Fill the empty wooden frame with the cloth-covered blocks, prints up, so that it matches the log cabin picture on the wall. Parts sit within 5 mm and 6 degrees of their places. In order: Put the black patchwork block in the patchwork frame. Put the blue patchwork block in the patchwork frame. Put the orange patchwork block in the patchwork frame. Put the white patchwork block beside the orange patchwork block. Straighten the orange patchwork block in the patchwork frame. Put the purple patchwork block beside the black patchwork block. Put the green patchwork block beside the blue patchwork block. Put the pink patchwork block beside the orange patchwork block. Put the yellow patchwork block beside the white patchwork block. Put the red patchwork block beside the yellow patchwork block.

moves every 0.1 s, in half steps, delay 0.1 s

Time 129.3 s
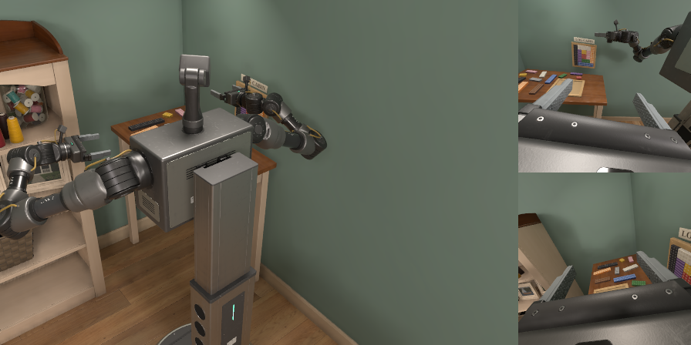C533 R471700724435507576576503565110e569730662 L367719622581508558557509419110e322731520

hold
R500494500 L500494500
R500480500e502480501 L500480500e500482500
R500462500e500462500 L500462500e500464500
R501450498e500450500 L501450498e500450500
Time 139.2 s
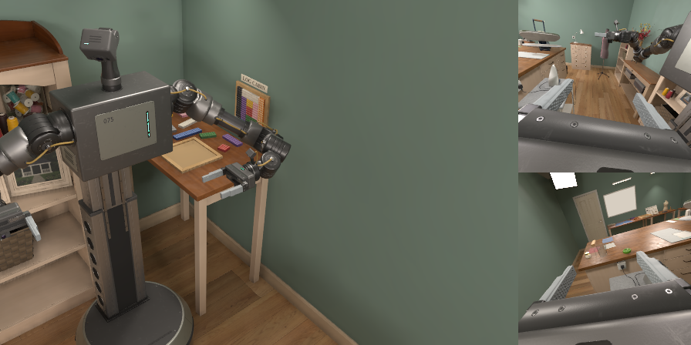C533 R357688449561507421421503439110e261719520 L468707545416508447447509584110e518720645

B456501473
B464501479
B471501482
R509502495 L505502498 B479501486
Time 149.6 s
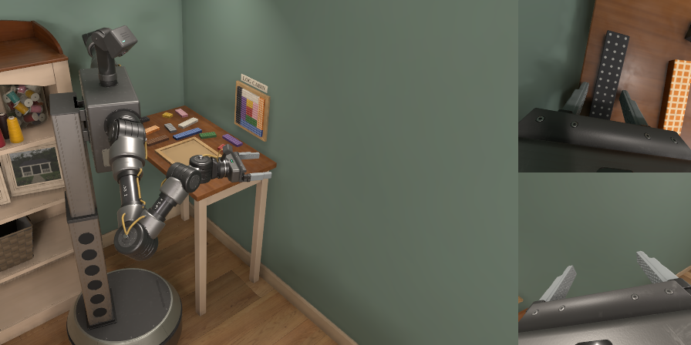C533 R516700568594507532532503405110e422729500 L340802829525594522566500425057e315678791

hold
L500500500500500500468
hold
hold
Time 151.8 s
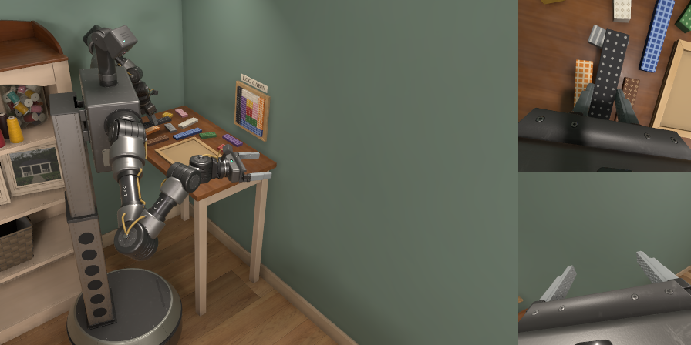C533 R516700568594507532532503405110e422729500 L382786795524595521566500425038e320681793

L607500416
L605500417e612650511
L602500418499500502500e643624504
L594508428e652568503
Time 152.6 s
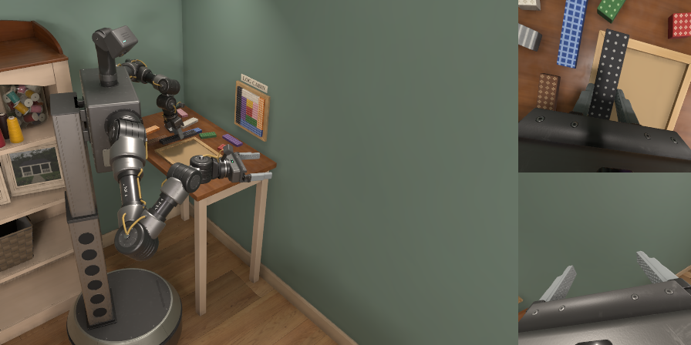C533 R516700568594507532532503405110e422729500 L417790768523595520566500425038e359713795

hold
hold
L500500500
hold
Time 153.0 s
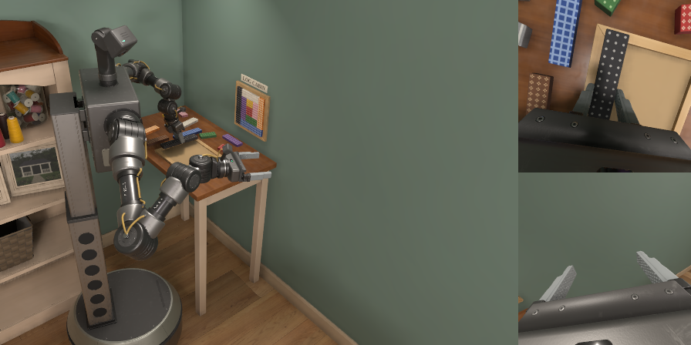C533 R516700568594507532532503405110e422729500 L416794768523595520566500425038e359713795

L500500500
L499502497
L498510495
L499518493500502500500e505502498
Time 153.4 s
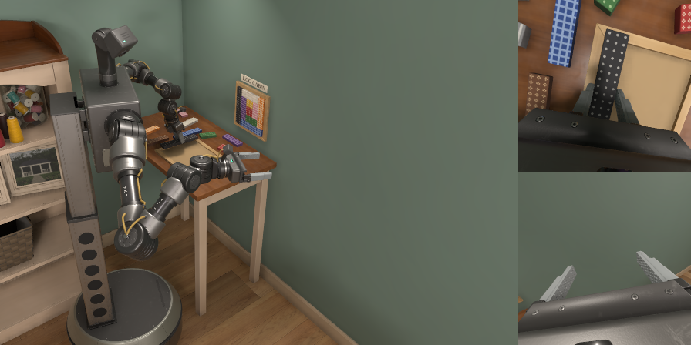C533 R516700568594507532532503405110e422729500 L416794768523595520566500425038e359714795

L500522496e503500499
L501520498e503500499
L501514503
L502508505501500498500
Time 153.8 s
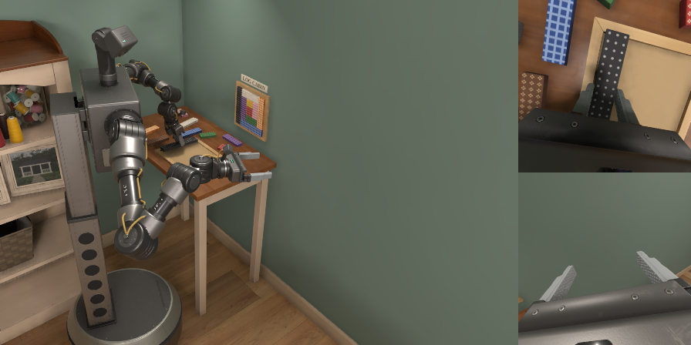C533 R516700568594507532532503405110e422729500 L416798767523595520566500425038e359714795

L500508504503500497500
L497508503504500495500
L497508503
L497504503501500498510
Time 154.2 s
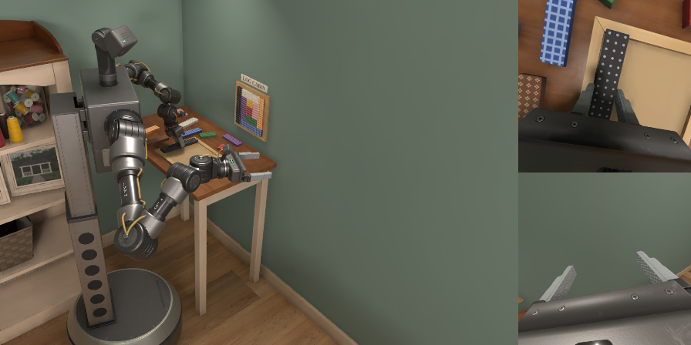C533 R516700568594507532532503405110e422729500 L416800768525594522566500425038e358714795

L499502502
hold
hold
hold
hold
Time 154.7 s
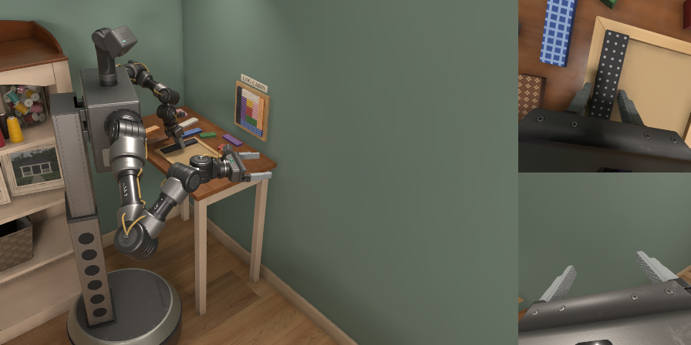C533 R516700568594507532532503405110e422729500 L416800768525594522566500425048e357715795

L500474504
L502450516500500500503
L509448553
L514466594501498503503
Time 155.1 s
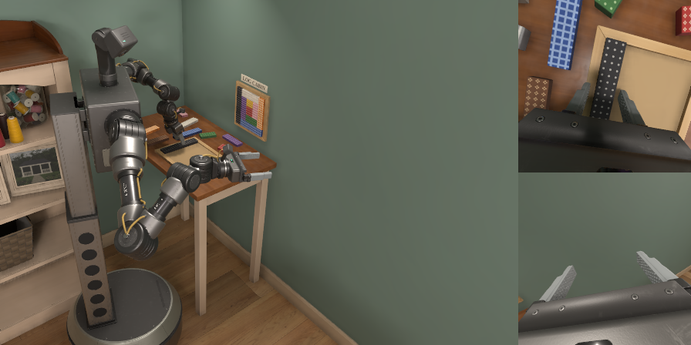C533 R516700568594507532532503405110e422729500 L417793772525594522566500425051e356710796

L519482624
L520490631500500500503
L519500624
L517508608500500500500
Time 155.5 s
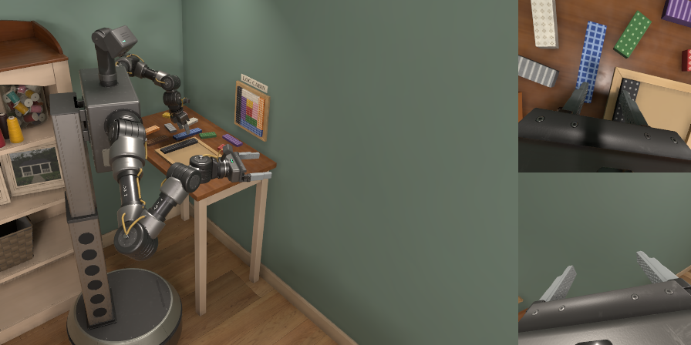C533 R516700568594507532532503405110e422729500 L421791796524594522566500425057e348705797

L509526573
L507538537
L502532512
hold
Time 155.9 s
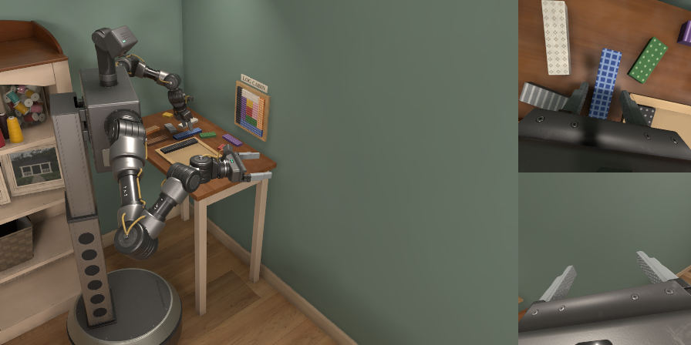C533 R516700568594507532532503405110e422729500 L422797806524595522566500425057e349707797

hold
hold
hold
L499516497
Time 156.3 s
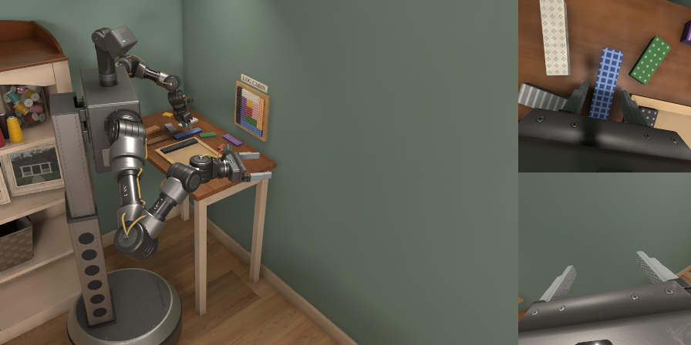C533 R516700568594507532532503405110e422729500 L422797806524594522566501425057e349707797

L499530497
L499532497497502501500
L499522497
hold
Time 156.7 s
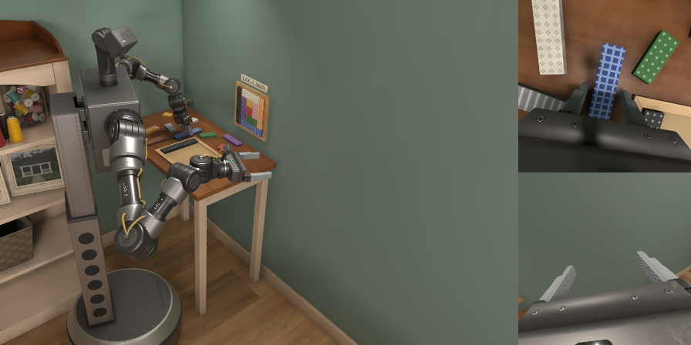C533 R516700568594507532532503405110e422729500 L422802805524595521566500425057e350709797

hold
hold
L499500502500500500468
hold
hold
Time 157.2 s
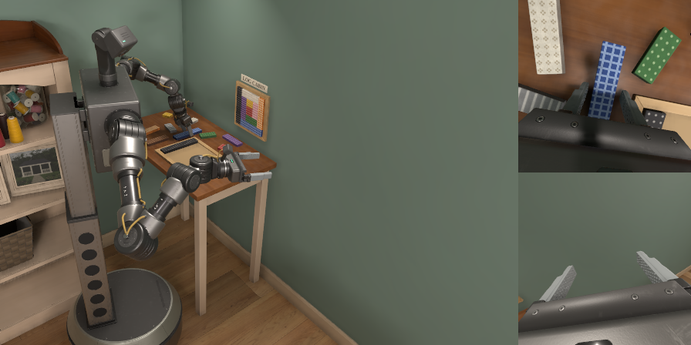C533 R516700568594507532532503405110e422729500 L422802805524595521566500424046e350709796

hold
hold
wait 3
L500472500
L500444496500502500500
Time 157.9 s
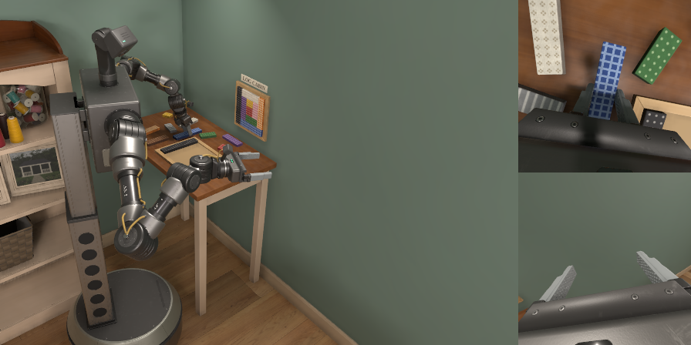C533 R516700568594507532532503405110e422729500 L422802805524595521565500424038e350709797

L499424476501514498500
L499426450500530500500
L498448424500546500500e484474502
L498478409500556500500e489486500
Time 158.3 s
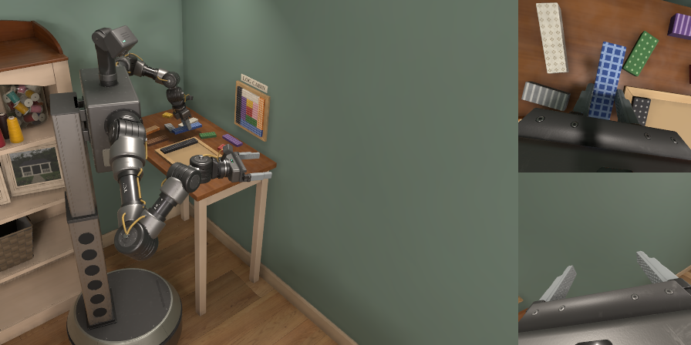C533 R516700568594507532532503405110e422729500 L422789799527595518555500417038e346703798

L497498400500560500500e494496500
L497500400500562500500
L496500399500562500500
L496498399497562501500
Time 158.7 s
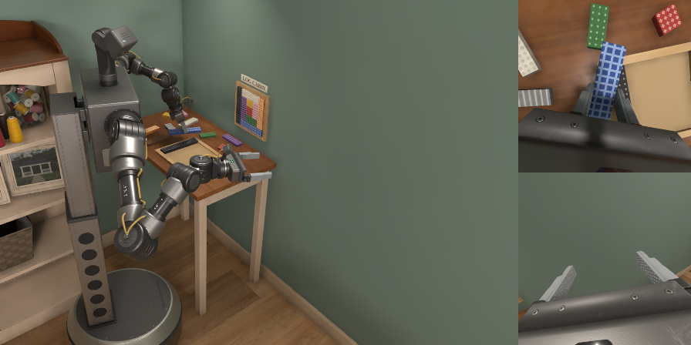C533 R516700568594507532532503405110e422729500 L421787780532595507518501402038e345703798

L495498395497562501500
L496498399500562500500
L494500398500562500500
L492500397500564500500
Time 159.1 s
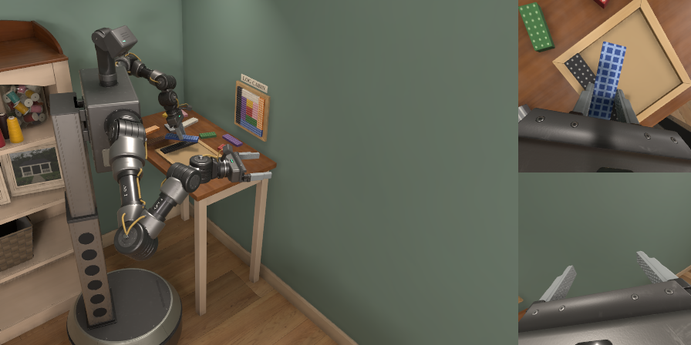C533 R516700568594507532532503405110e422729500 L420787760532595493477501403038e349706797

L492500397499562502500
L493500400499562502500
L493506406499558502500e561524492
L494518420500550500500e557526488
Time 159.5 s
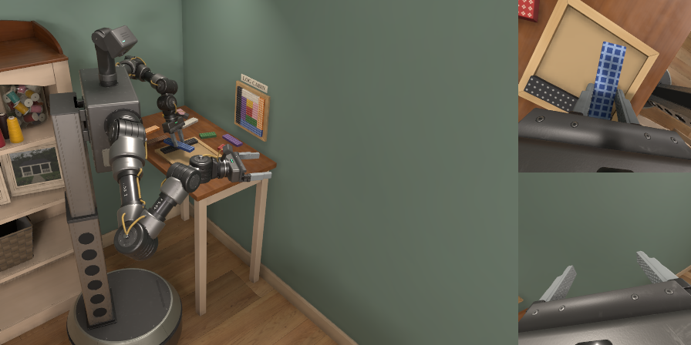C533 R516700568594507532532503405110e422729500 L418787741525595481439501421038e360711796

L495534448500532500500
L497544475
L498532495498504499500
hold
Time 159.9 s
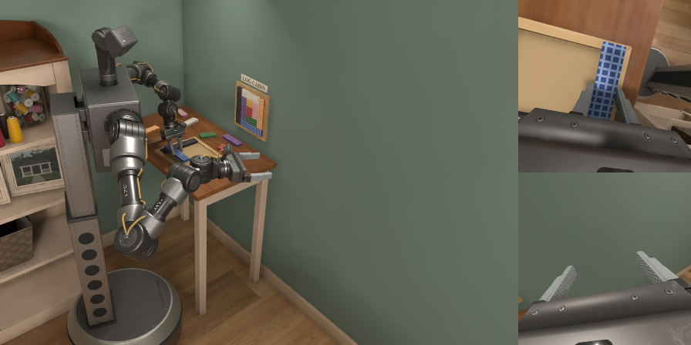C533 R516700568594507532532503405110e422729501 L417794732521595477425500434038e364716794

hold
hold
hold
hold
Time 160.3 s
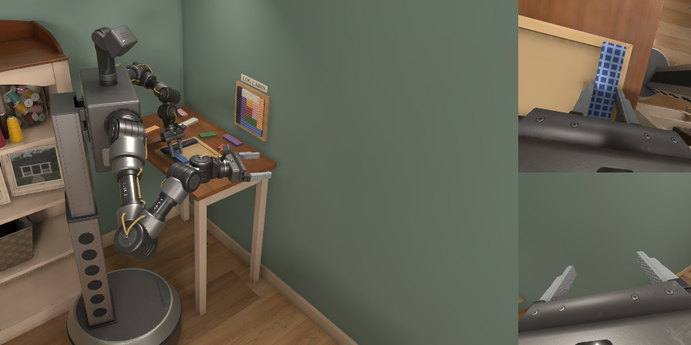C533 R516700568594507532532503405110e422729501 L417794732521595476425500434038e363716794

L501504503
L502508505501500503500
L502510505
L501510503
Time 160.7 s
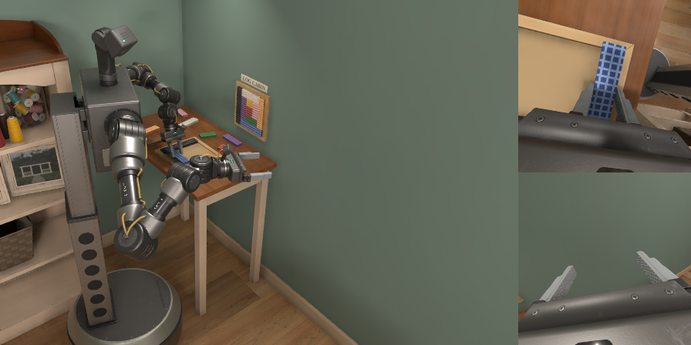C533 R516700568594507532532503405110e422730501 L418795732521595476425500434038e364716794

L497508501
L497508503
L497512503
L496520500
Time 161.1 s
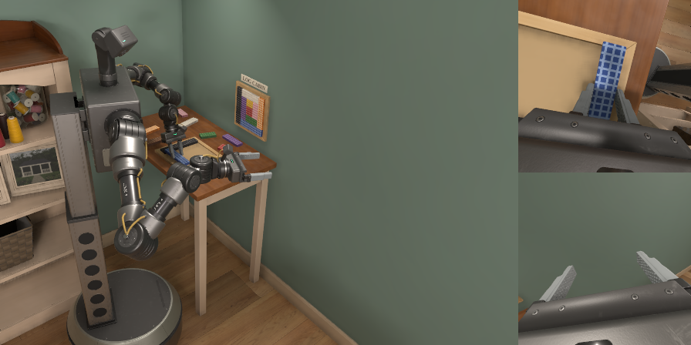C533 R516700568594507532532503405110e422729501 L417797733520595476424500434038e363717794

L494518498
L494516498498500499510
hold
hold
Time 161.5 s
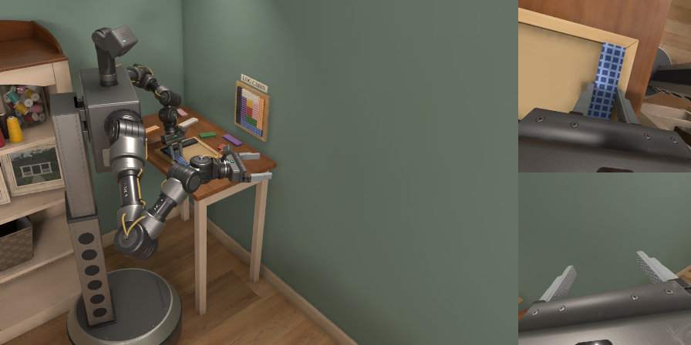C533 R516700568594507532532503405110e422730501 L417799733521595476425500434038e362718793

L499502497
hold
hold
hold
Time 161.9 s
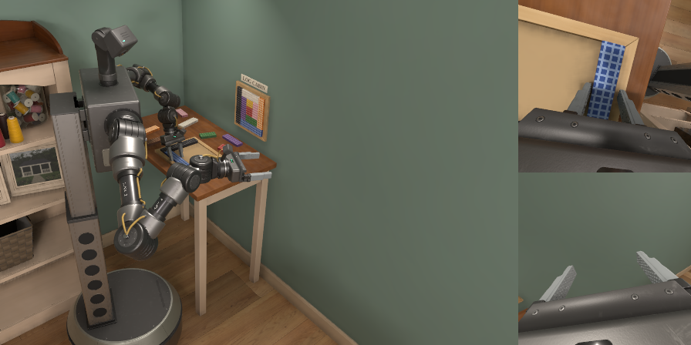C533 R516700568594507532532503405110e422729501 L417800732520595476425500434048e363719793

hold
L497470503
L494444509500494500500
L478440534500476500500
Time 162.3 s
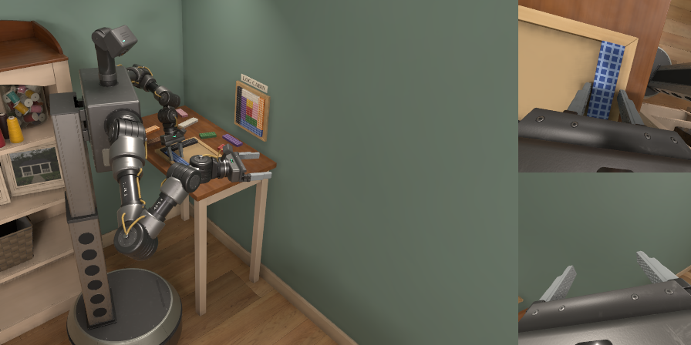C533 R516700568594507532532503405110e422729501 L416797733521595476425500434048e362716794

L456460562500456500503
L438478583498442499500
L430490593498438499500
L429496596500436500500
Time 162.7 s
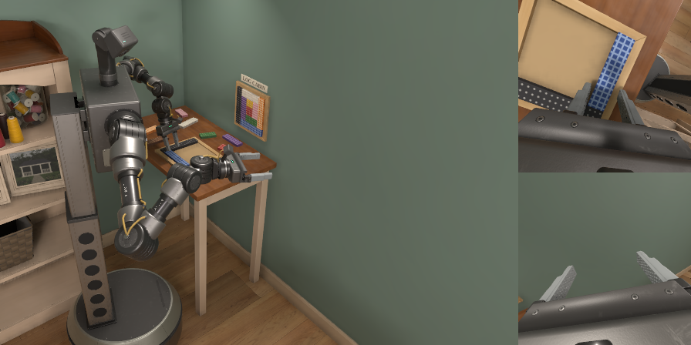C533 R516700568594507532532503405110e422730501 L408790745527595483447500415051e343705797

L431498595500434500500
L431498595501434498500
L431498595501434498503
L429498596500434500500
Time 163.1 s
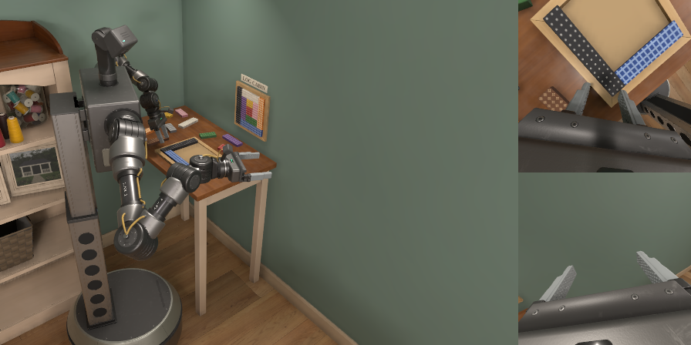C533 R516700568594507532532503405110e422730501 L395789763532595496489500401054e323692794

L429498596500434500500
L429498596500436500500e443448475
L427498596501436498500e450460475
L428496594501436498500e458464476
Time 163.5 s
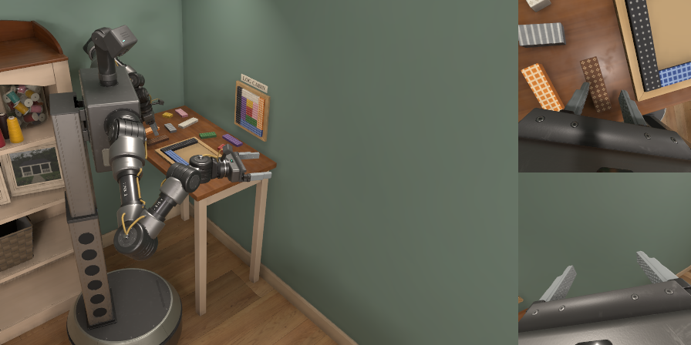C533 R516700568594507532532503405110e422730501 L381789783530595510533499406054e312681790

L426498593502434501503
L434512583502440501500
L445524571500450500500
L467542545500470500500
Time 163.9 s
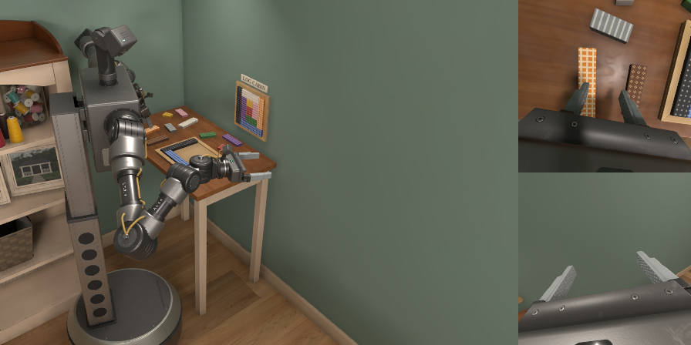C533 R516700568594507532532503405110e422730501 L367790800524594522569500427057e308677787

L484550519
L497536503502498501500
L498516499
L501502498
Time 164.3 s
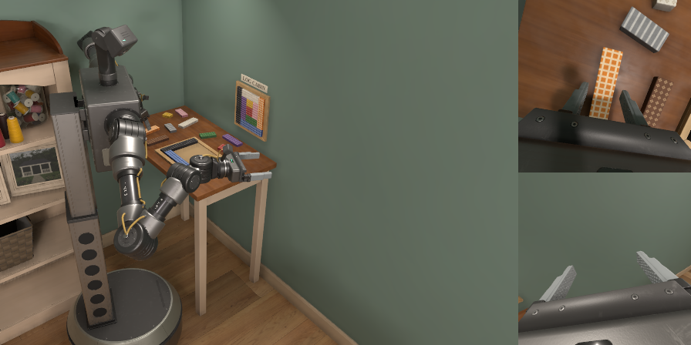C533 R516700568594507532532503405110e422730501 L364797804522594524575500434057e311680789

hold
hold
hold
L502514501
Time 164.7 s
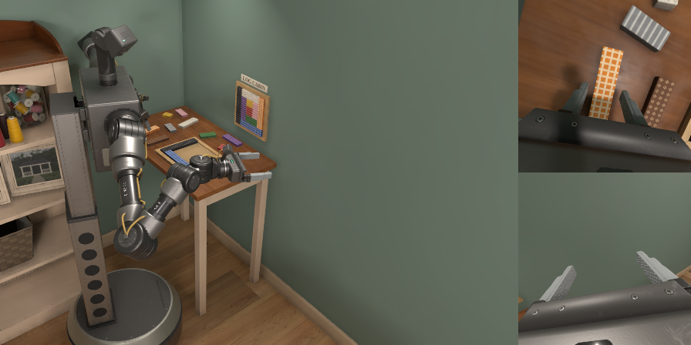C533 R516700568594507532532503405110e422730501 L364797804522594525575500434057e311681789

L501528498
L501530498
L500520500
hold
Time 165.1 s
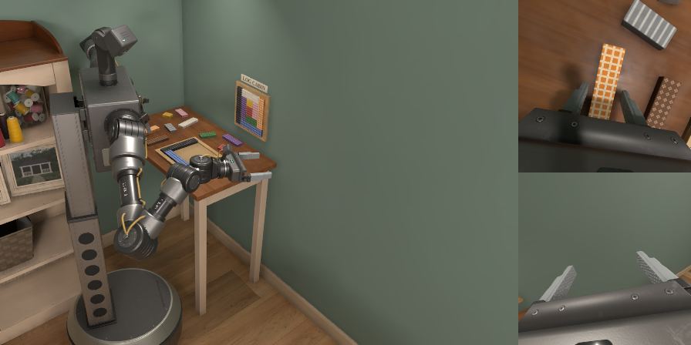C533 R516700568594507532532503405110e422730501 L365802804522594525575500434057e313684790

hold
hold
L500500500500500500468
hold
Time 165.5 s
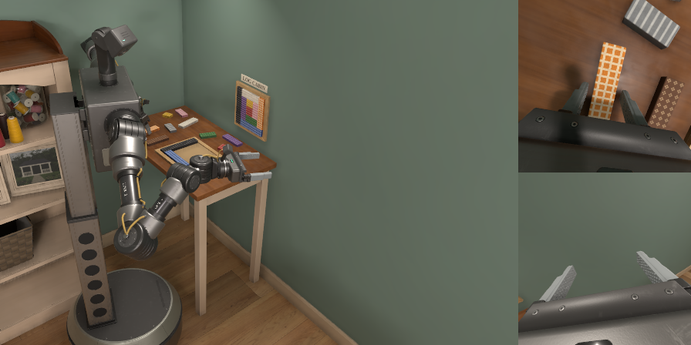C533 R516700568594507532532503405110e422730501 L364802804522594525575500434057e313684790

hold
hold
hold
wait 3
L500472500
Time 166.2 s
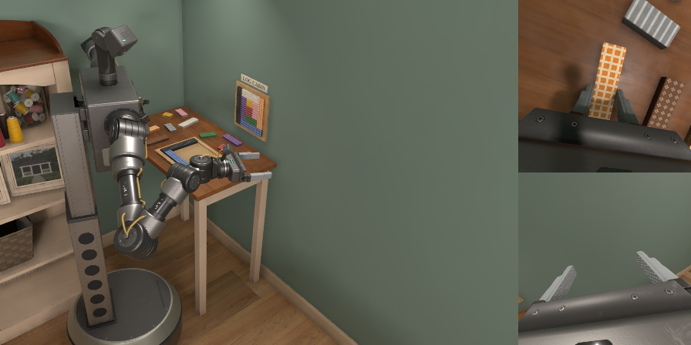C533 R516700568594507532532503405110e422730501 L364802804522594525575500434038e313684791

L503444497
L522422483
L547420465500502500500
L575442444
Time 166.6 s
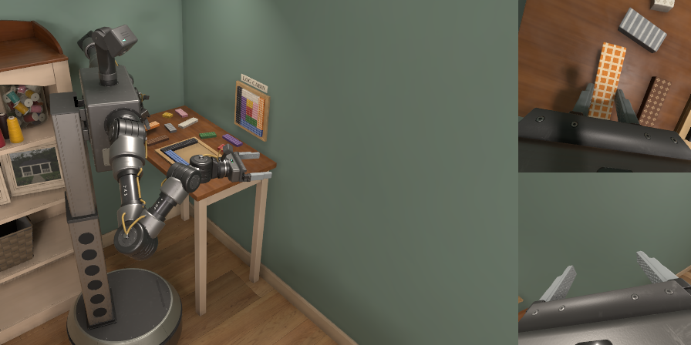C533 R516700568594507532532503405110e422730501 L367792802522594525575500434038e310678788

L595474431500504500500
L606496424498506499500
L606500424
L605500422500504500500
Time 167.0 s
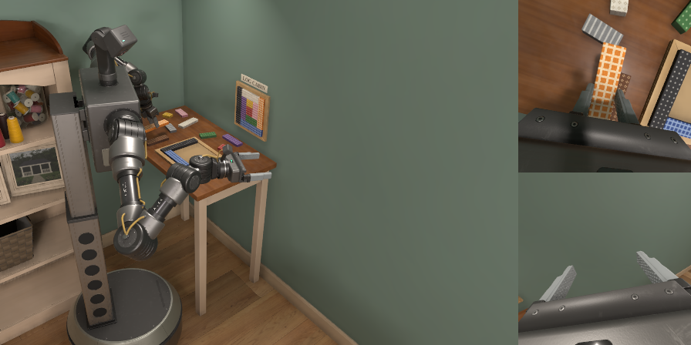C533 R516700568594507532532503405110e422730501 L385786788523594524573499432038e322689794

L605498422502504501500
L606498420501506503500e660586520
L608498421499506502500e676556507
L607498422e687522496
